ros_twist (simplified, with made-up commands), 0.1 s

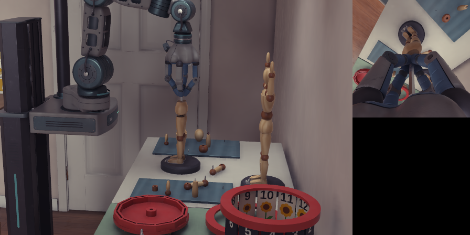R 453 -182 268, 0 0 -100, 100 -8 0, 1, tips 0 -9 157, 10 0 158, 0 11 157, -10 0 158. Base. Camera 620 -1902 631, -10 96 -25, 99 11 1

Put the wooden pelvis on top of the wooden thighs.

twist: {linear: {x: 0.000, y: 0.000, z: -0.021}, angular: {x: 0.00, y: 0.00, z: 0.00}}
gripper: {position: 0.000}
thumb: {thumb_x: 0.000, thumb_y: 0.000, thumb_z: 0.000}
index: {index_x: 0.000, index_y: 0.000, index_z: 0.000}
middle: {middle_x: 0.000, middle_y: 0.000, middle_z: 0.000}
ring: {ring_x: 0.000, ring_y: 0.000, ring_z: 0.000}
cmd_vel: {linear: {x: 0.000, y: 0.000}, angular: {z: 0.00}}
